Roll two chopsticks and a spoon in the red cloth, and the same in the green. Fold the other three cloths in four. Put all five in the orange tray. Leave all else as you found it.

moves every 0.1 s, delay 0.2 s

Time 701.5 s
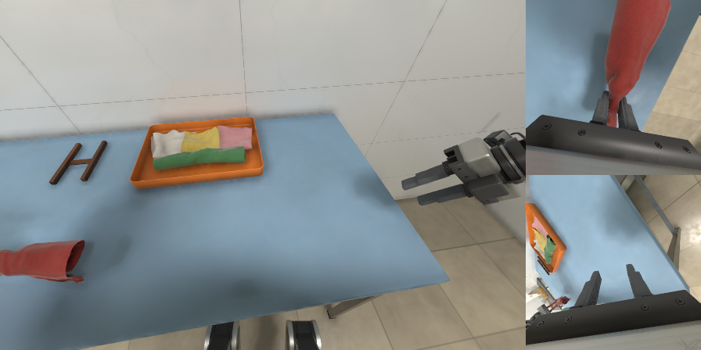C549 R572581311447582519577557472046e625528232 L378587279500600500515500401016e369523207 E500549

L524491520
L527491522501500500500
L529492523501500500500
L529494523502500500500
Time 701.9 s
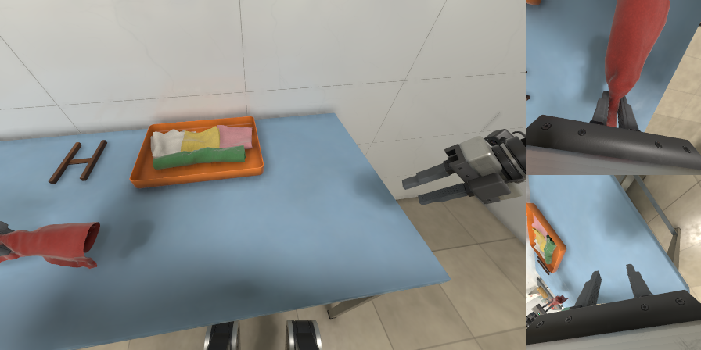C549 R572581311447582519577557472046e625528232 L386582286500600501515501401016e367524215 E500549

L528495523
L527496522
L527498521
L528499521
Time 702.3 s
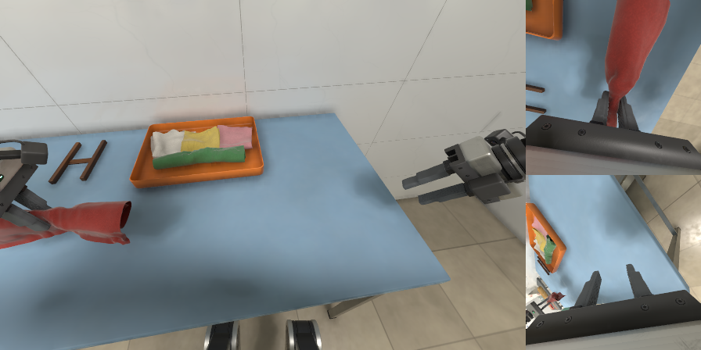C549 R572581311447582519577557472046e625528232 L398580295499600503515503401016e365525230 E500549

L528499522
L529498522
L529498522e509500538
L529499522e512499537
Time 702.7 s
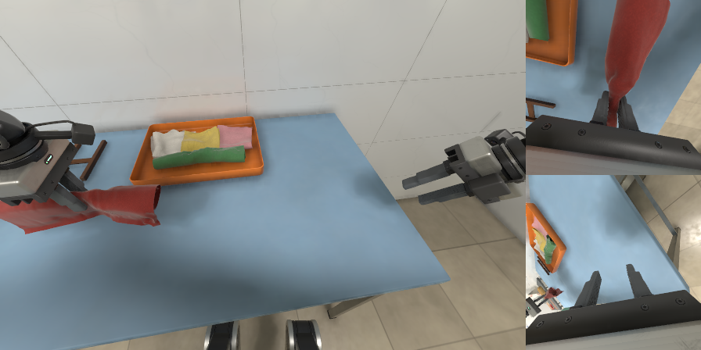C549 R572581311447582519577557472046e625528232 L410579305499600503515503401016e366527246 E500549

L529499522e514500536
L529499521e515500534
L527499521
L525500520
